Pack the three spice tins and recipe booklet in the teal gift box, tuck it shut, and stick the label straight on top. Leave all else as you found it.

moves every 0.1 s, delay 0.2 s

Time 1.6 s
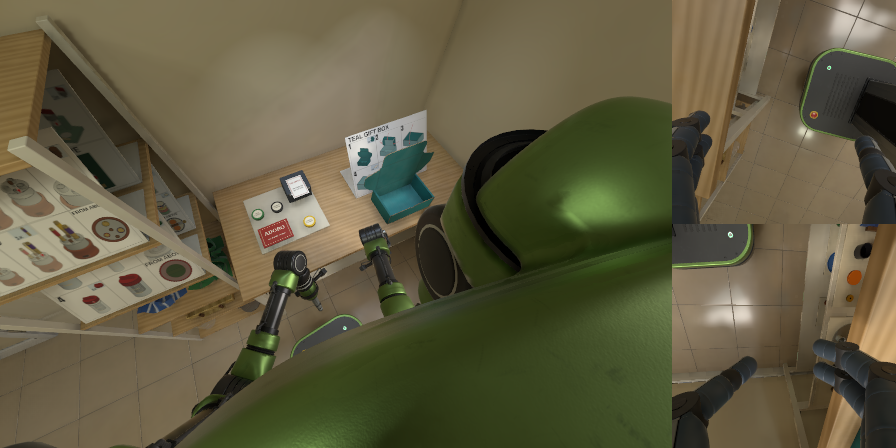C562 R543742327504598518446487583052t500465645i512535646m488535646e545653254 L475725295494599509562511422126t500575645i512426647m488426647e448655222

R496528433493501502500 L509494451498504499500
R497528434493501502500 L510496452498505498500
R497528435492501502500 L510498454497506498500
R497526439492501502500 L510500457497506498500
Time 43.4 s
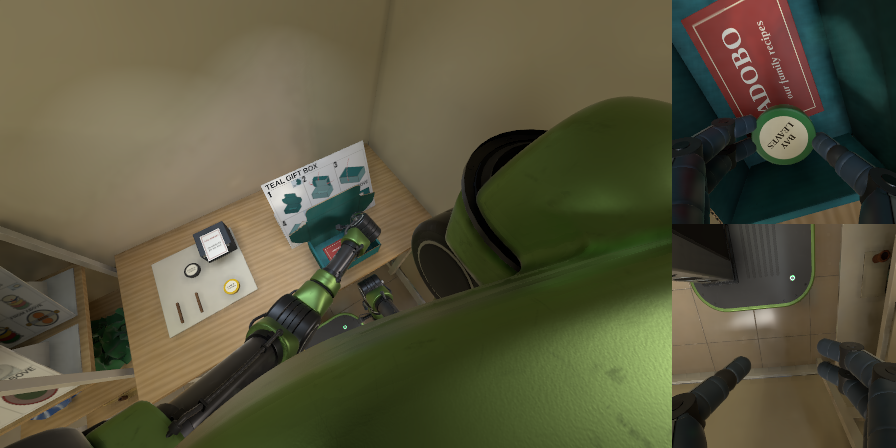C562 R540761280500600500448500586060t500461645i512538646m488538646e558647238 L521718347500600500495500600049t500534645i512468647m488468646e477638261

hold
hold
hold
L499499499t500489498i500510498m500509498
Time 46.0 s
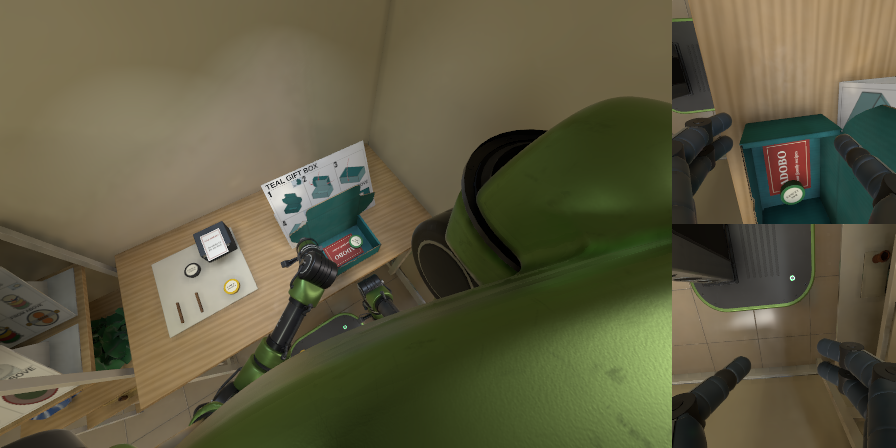C562 R540761281500600500448500586060t500461645i512538646m488538646e558647239 L475694315490599512464485592093t500555645i512445647m488445647e447655217

L430503500502493500500
L430504502501493500500
L430505503501493500500
L430506504501493500500
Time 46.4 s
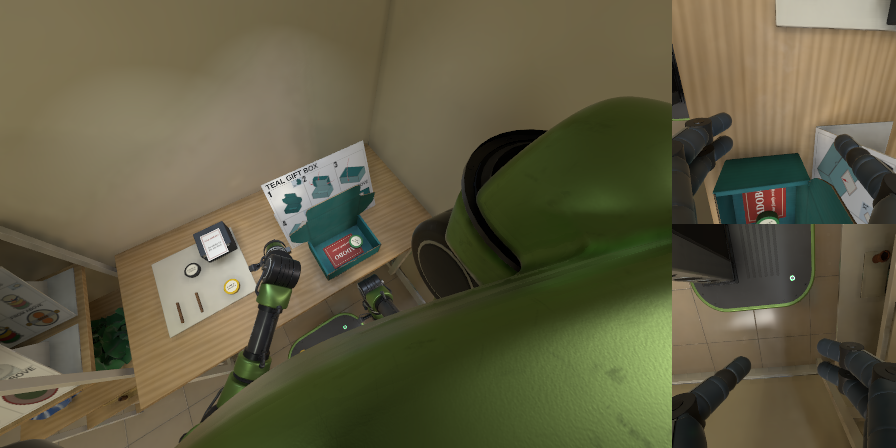C562 R540761281500600500448500586060t500461645i512538646m488538646e558647239 L455694314490599512458484589093t500555645i512445647m488445647e445655208

L429507505501493500500
L429507507500493500500
L429507507500493499500
L430508508500493499500
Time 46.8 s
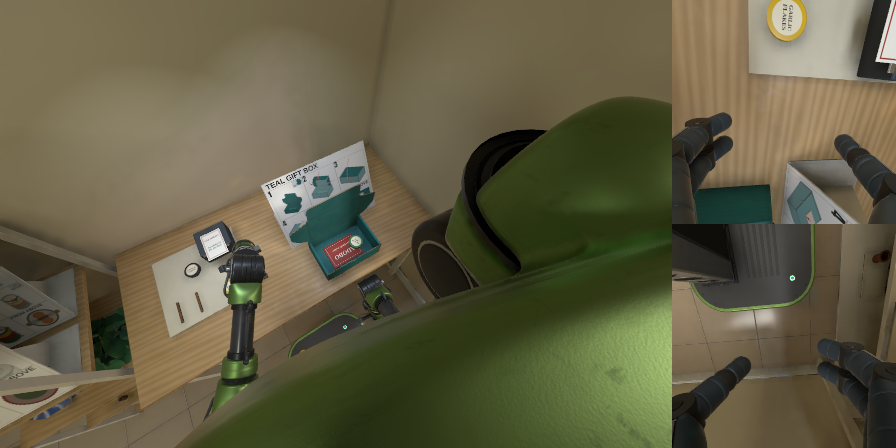C562 R540761281500600500448500586060t500461645i512538646m488538646e558647239 L429696315490599512450484585093t500555645i512445647m488445647e447655208

L430509507500493499500
L430509507500492499500
L430510506499491499500
L431511505499490498500
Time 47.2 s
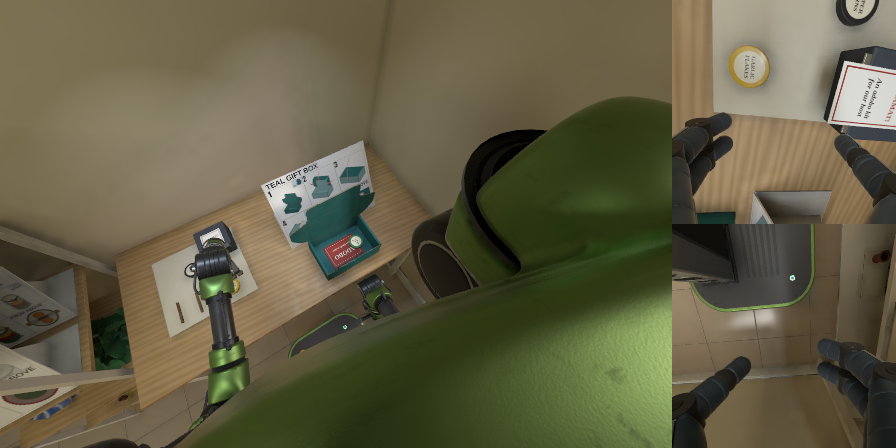C562 R540761281500600500448500586060t500461645i512538646m488538646e558647239 L405699318491599511443486581093t500555645i512445647m488445647e447655216

L431512504498489498500
L431514501498487497500
L434515498496485496500
L445518494495482494500
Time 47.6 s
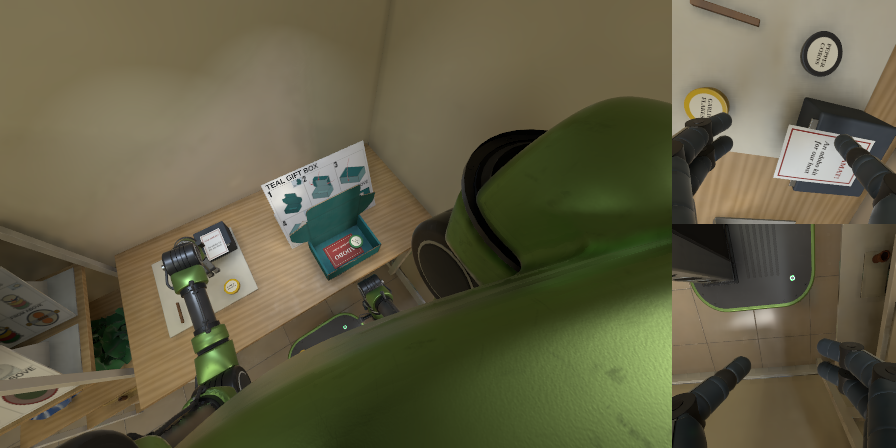C562 R540761281500600500448500586060t500461645i512538646m488538646e558647239 L383703320493599509434488574093t500555645i512445647m488445647e441654227

L460517492494481494500
L477513493495486496500
L490506496497492498500
hold
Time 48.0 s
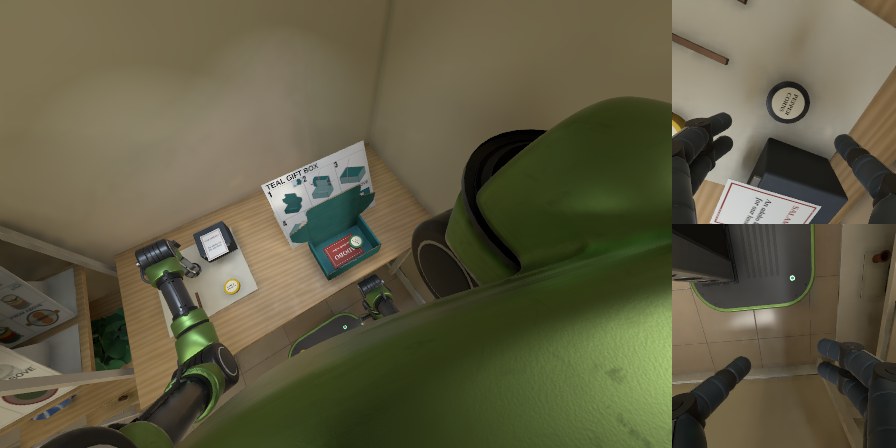C562 R540761281500600500448500586060t500461645i512538646m488538646e559647238 L363709318498600503421497561093t500555645i512445647m488445647e431651237

hold
hold
hold
hold
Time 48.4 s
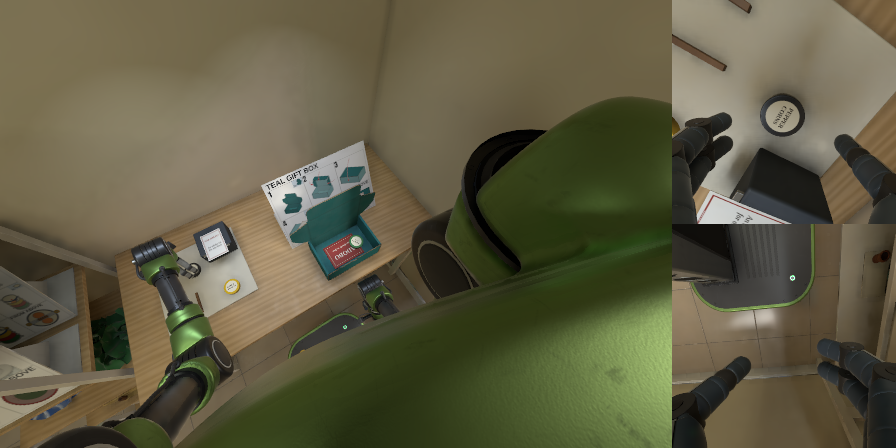C562 R540761280500600500448500586060t500461645i512538646m488538646e559647238 L361711317500600500417500555093t500555645i512445647m488445647e429650240

hold
L502499500
hold
hold
hold
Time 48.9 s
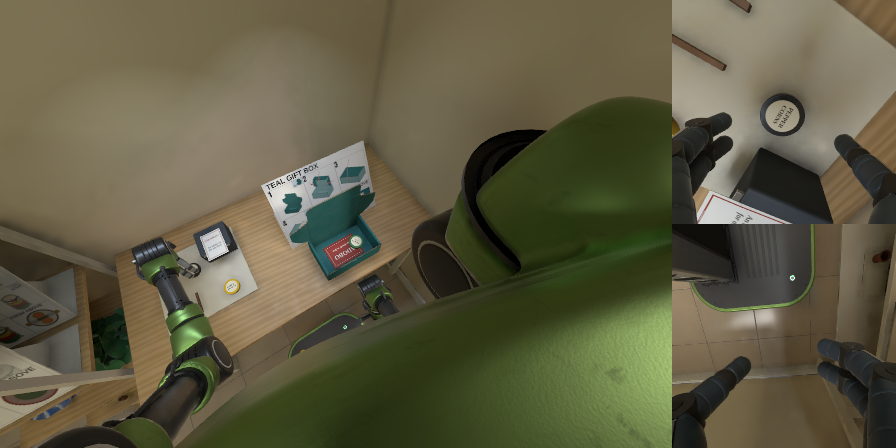C562 R540761280500600500448500586060t500461645i512538646m488538646e559647238 L361711318500600500417500555093t500555645i512445647m488445647e429650240

hold
L500512500t500490501i500508500m500508500
L500525500t500487501i500511500m500512500
L500533500t500487500i500511500m500512500
L500532500t500489500i500512500m500512500
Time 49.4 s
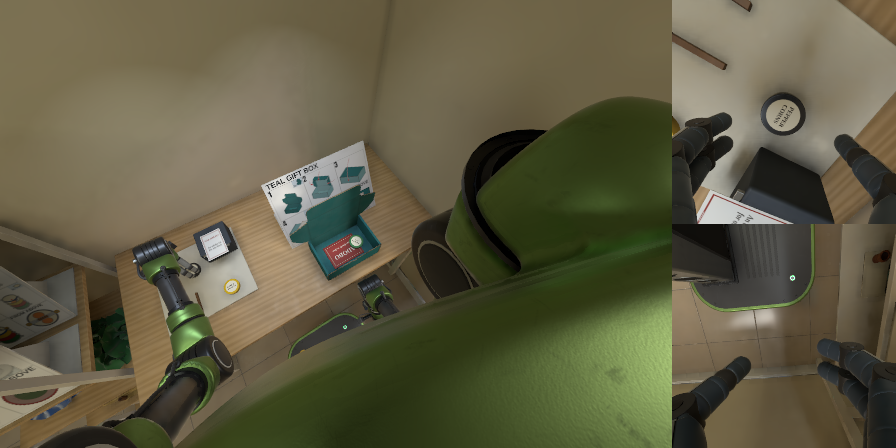C562 R540761281500600500448500586060t500461645i512538646m488538646e559647239 L361711318500600500417500556090t500554645i512446647m488447647e429650240

L500526500t500489500i500512500m500512500
L501520499t500488500i500512500m500512500
L501512499t500495500i500511500m500506500
Li500505500m500505500
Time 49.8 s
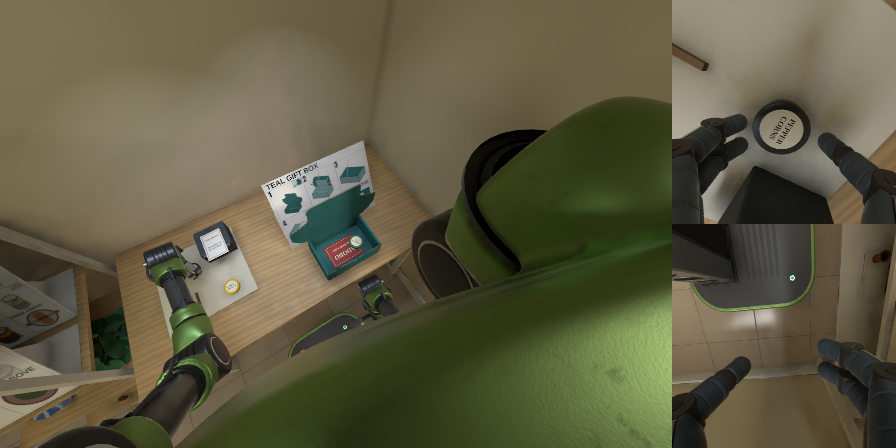C562 R540761281500600500448500586060t500461645i512538646m488538646e559647238 L361722318500600500417500555060t500538646i512461647m488462647e427649241

Lt500494498i500503499
Lt500485496i500509498m500510498
Lt500477493i500516496m500515496
Lt500477493i500518496m500517496
